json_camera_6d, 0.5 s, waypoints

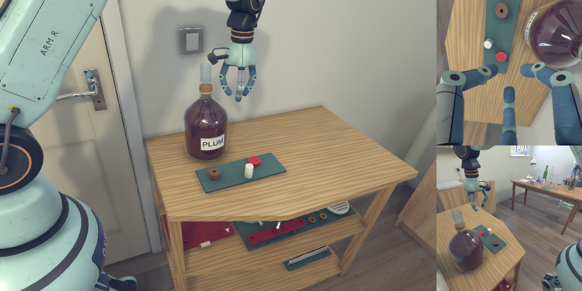R 57 -155 792, -3 81 59, -4 -59 81, 35, tips 0 -26 146, 22 13 147, -22 12 146. Base. Camera 628, 2 -80 -59
{"arm": {"position": [0.057, -0.155, 0.792], "rotation": [-0.999, -0.006, -0.049, -0.036, -0.587, 0.809], "gripper": 0.035, "thumb": [0.000, -0.026, 0.146], "index": [0.022, 0.013, 0.147], "middle": [-0.022, 0.012, 0.146]}, "base": [0.000, 0.000, 0.000]}

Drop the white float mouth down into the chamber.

{"arm": {"position": [0.106, -0.002, 0.835], "rotation": [-0.999, 0.001, -0.043, -0.036, -0.593, 0.804], "gripper": 0.038, "thumb": [0.000, -0.027, 0.147], "index": [0.024, 0.014, 0.147], "middle": [-0.023, 0.013, 0.147]}, "base": [0.000, 0.000, 0.000]}
